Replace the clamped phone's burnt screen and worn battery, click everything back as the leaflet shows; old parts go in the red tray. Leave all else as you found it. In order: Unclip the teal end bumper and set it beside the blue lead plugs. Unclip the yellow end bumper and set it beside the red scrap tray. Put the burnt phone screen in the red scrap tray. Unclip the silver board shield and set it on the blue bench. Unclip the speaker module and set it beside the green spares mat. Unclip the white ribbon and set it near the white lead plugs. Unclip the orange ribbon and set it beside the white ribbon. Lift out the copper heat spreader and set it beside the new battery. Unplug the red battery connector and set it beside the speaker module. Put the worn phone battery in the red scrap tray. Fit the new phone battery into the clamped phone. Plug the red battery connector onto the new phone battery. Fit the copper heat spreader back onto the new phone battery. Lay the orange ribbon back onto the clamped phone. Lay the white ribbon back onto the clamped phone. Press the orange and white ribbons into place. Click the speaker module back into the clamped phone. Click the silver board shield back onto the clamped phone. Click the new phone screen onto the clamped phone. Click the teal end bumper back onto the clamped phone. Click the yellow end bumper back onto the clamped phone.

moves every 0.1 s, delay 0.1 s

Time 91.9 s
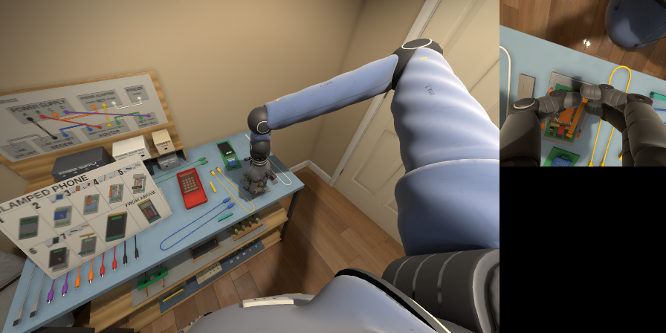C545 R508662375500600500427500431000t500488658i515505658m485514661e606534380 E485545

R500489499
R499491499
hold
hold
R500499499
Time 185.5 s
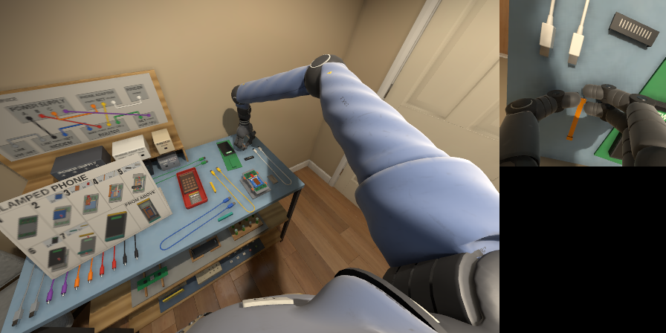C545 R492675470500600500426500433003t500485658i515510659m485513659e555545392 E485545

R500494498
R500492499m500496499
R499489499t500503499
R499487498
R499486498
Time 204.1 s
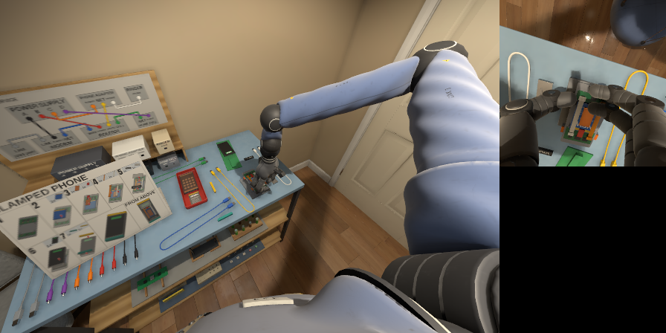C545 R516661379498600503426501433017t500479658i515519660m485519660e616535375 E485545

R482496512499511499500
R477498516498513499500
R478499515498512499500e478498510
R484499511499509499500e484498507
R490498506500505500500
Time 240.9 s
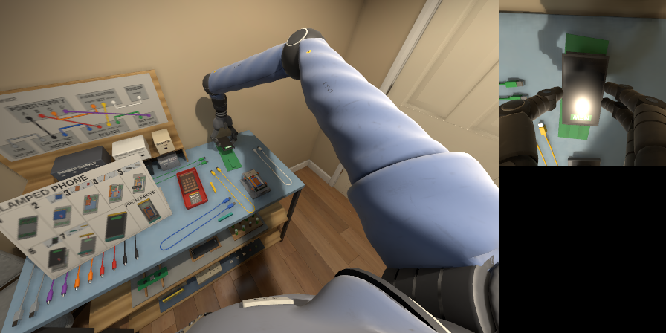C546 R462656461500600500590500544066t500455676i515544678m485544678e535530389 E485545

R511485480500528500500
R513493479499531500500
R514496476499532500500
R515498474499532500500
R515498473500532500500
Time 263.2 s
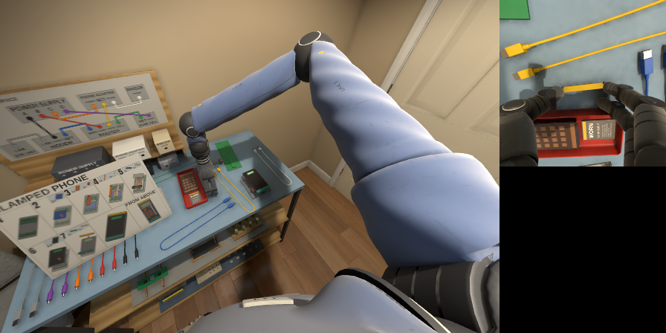C545 R448670386500600500533500406063t500456677i515544678m485538677e542532390 E485545

R500491499e501494499
R499486499e503491499
R499484499e504492499
R499489498e504496500
Re501499500
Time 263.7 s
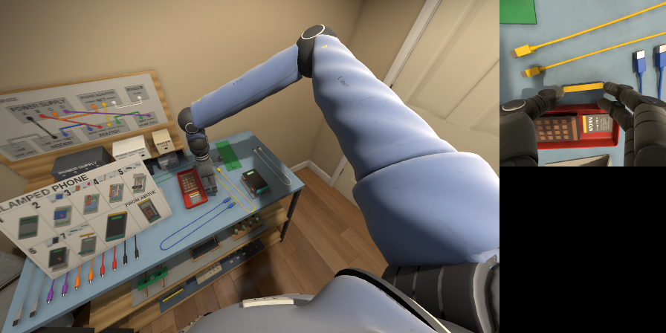C545 R449665387500600500533500406063t500456677i515544678m485538677e543528390 E485545

hold
R500499499500500500500
R500497500
R501489500
R502480500500501500500
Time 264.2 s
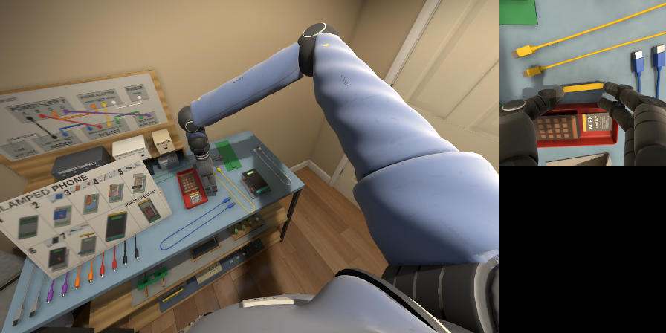C545 R449664387500600500533500406063t500456677i515544678m485538677e543528390 E485545

R509472503500506500500
R517472507500513500500
R523479510500522500500e528493499
R526488512500529500500e530500500
R529494513499532500500e531506500
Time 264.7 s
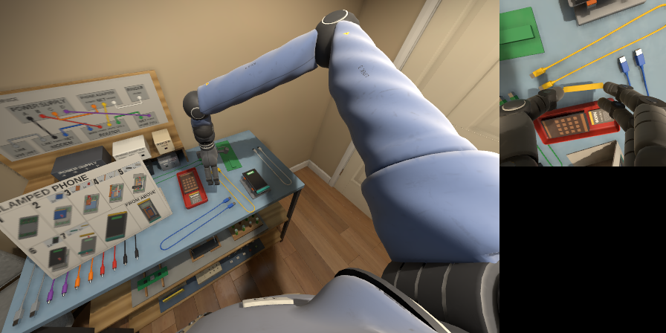C545 R456653390499600500510500401063t500456677i515544678m485538677e553522389 E485545

R531498514499533500500e533509500
R532499515500533500500
R533499515500532499500
R533499514500532499500
R532498514500532500500e533507496
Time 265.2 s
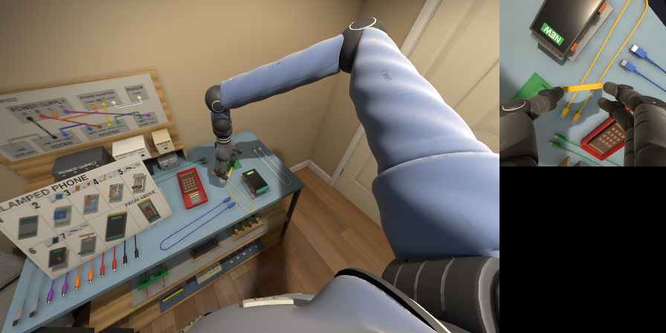C545 R473652398499600499453499412063t500456677i515544678m485538677e571525388 E485545

R533499514500532500500
R533499515500531499500
R531499514500531499500
R528500513501528500500
R521504509501521500500
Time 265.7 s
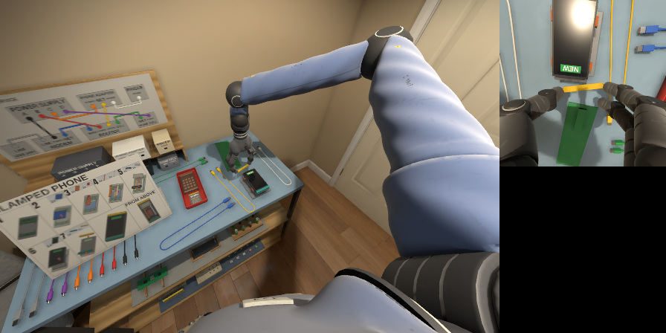C545 R490652406499600499412499452063t500456677i515544678m485538677e587529385 E485545

R512507505500512500500e511505498
R504505501500505499500e503503500
Re499502501
hold
hold
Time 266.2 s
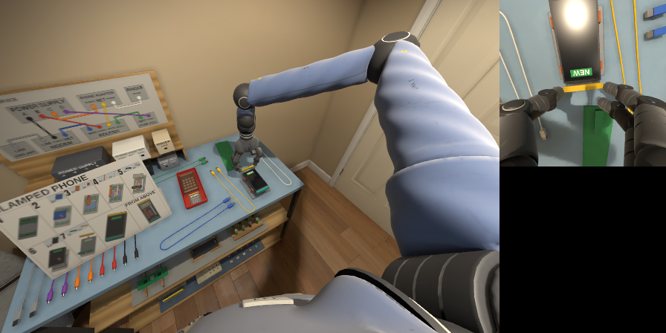C545 R495655408500600500406500467063t500456677i515544678m485538677e593532384 E485545

R500504499
R500508500500501500500i500494499m500501500
R499508500t500504499
R499505500t500504500
R499503499i500495500
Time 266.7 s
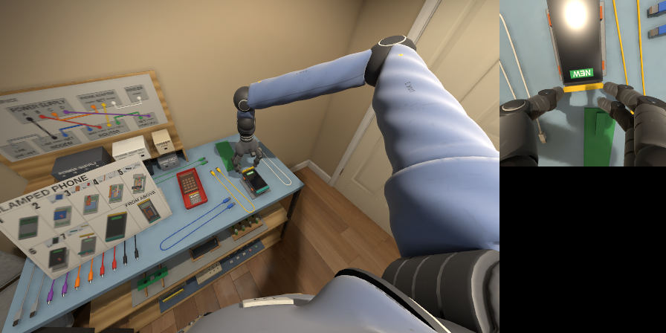C545 R495658408500600499405499467063t500456676i515545678m485539677e592533384 E485545

R500503498
hold
R499500499i500494499
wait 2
Rt500502500i500496500
Rt500501500i500499500
Rt500499500i500501500m500501500
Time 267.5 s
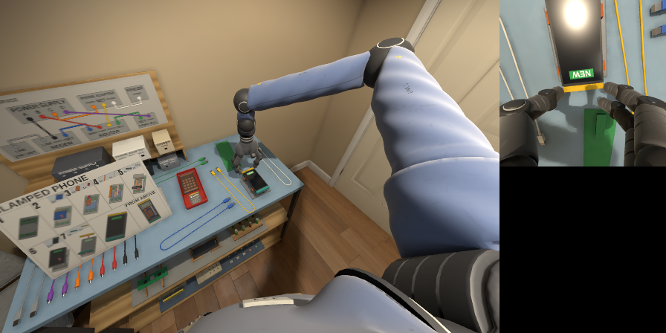C545 R495659408500600500406500467064t500455677i515546678m485539677e592534385 E485545

Rt500498500i500502500m500503500
Rt500497500i500503500m500504500
Rt500496500i500504500m500505500
Rt500491500i500509500m500512500
Ri500505500
Ri500503500
Rm500503501
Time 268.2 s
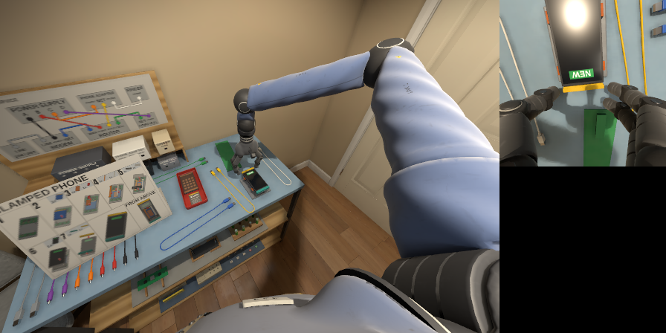C545 R495660408500600500406500467082t500447677i515553678m485550678e592535385 E485545

hold
hold
R500497499
R500492499
R499487498
R496485496500499500500
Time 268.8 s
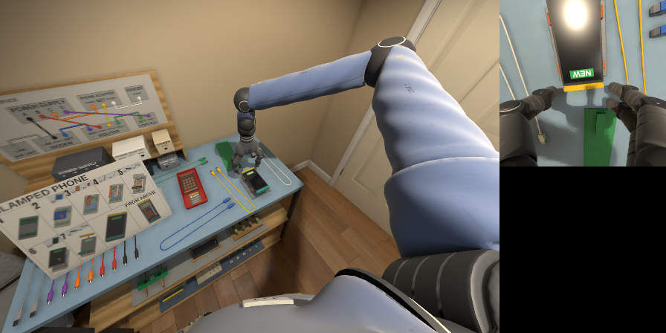C545 R495658408500600500406499467086t500445677i515553678m485553678e592534384 E485545

R491487492500497500500
R482492484500492500500e486495503
R474497478500489500500e478496505
R475499478500489500500
R482499483500492500500
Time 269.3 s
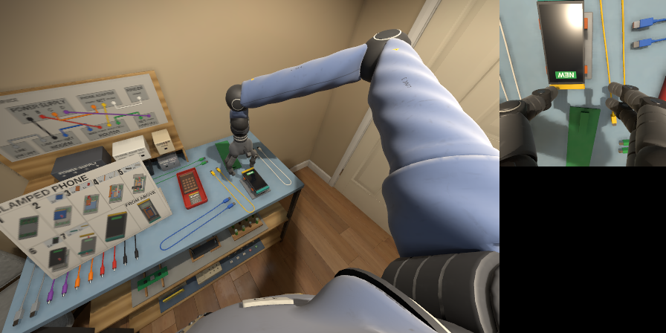C545 R487654402499600500410499456086t500445677i515553678m485553678e587530385 E485545

R491498491500496500500
R497498496500498500500
hold
hold
R499504499
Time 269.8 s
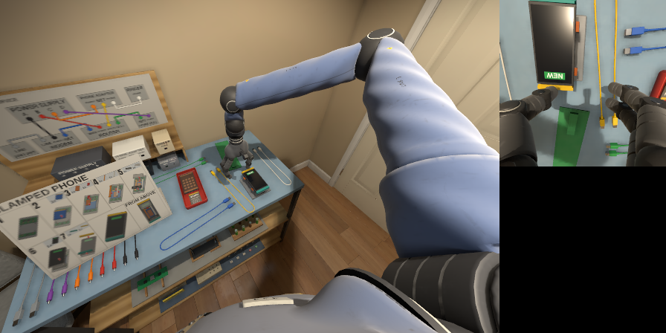C545 R484654399500600500413500451086t500445677i515553678m485553678e583530386 E485545

R499510499
R499512499
R499509499
R499509499
R500512499500500500500
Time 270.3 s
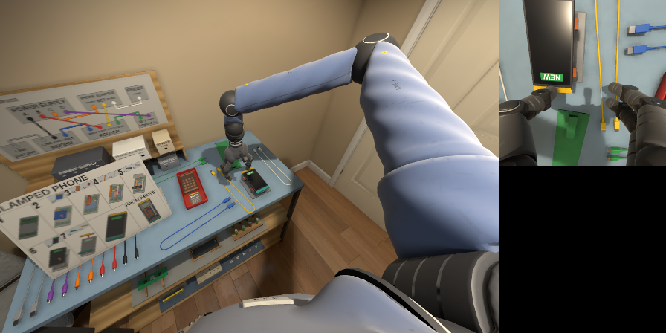C545 R483657399501600500413501451086t500444676i515553678m485553678e582532387 E485545

Rt500501500
hold
R500502500t500501501
R500495499
R500489499t500501501e516495496
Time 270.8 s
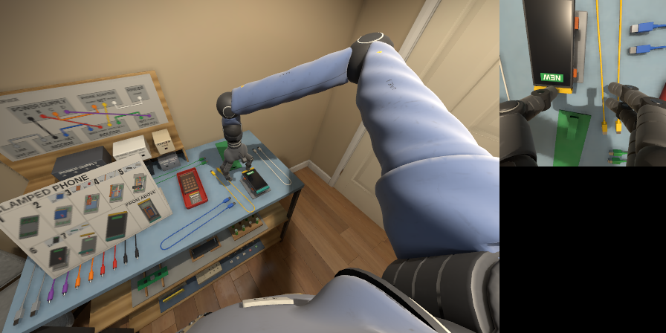C545 R484658399503600502413503451086t500445676i515553678m485553678e579532388 E485545

R500485499
R499487498
hold
hold
Rt500499500
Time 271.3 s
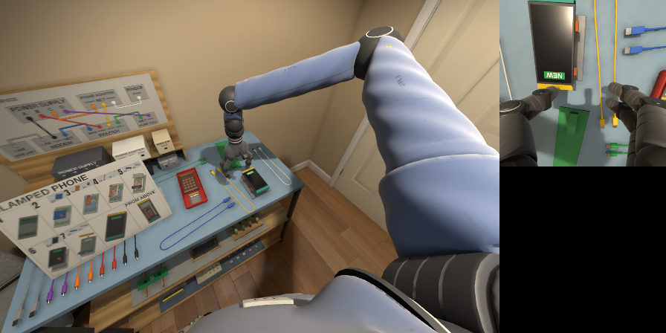C545 R483653399500600500413500451085t500446677i515553678m485553678e582529387 E485545

R500498499
R502492495
R503484492
R506473487e508472492
R508466483e509462489
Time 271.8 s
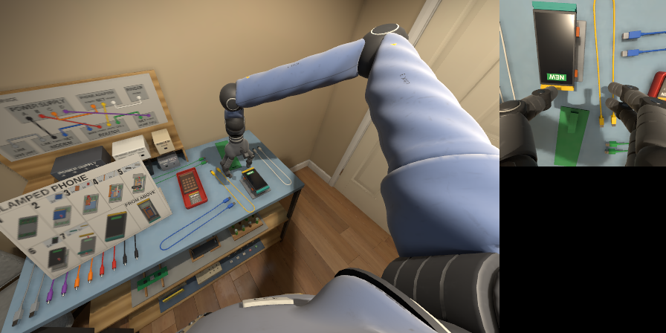C545 R485650397500600500413500451086t500445677i515553678m485553678e584528386 E485545

R509461481e513467488
R509463481e516477489
R508470486
R505479490
R502489494
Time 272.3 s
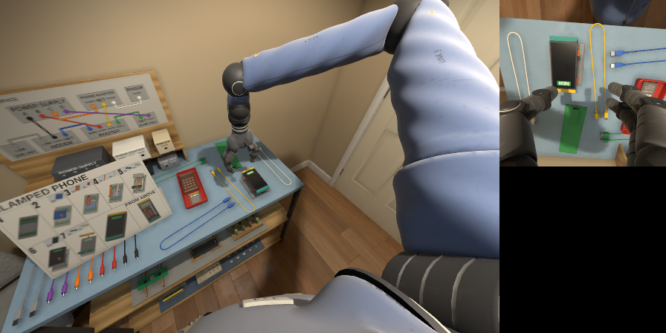C545 R489632389500600501413500451086t500445677i515553678m485553678e590512380 E485545

hold
hold
R499499499
hold
hold
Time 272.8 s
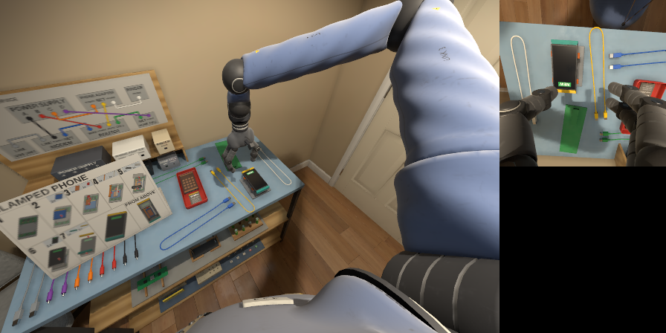C545 R490631388500600500413500451086t500445677i515553678m485553678e591510379 E485545

hold
hold
hold
hold
hold
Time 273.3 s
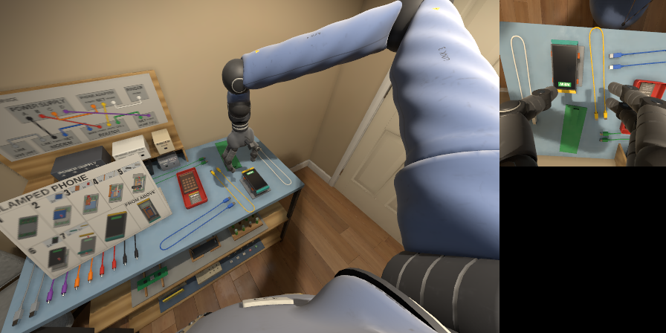C545 R490631388500600500413500451086t500445677i515553678m485553678e590510379 E485545

done
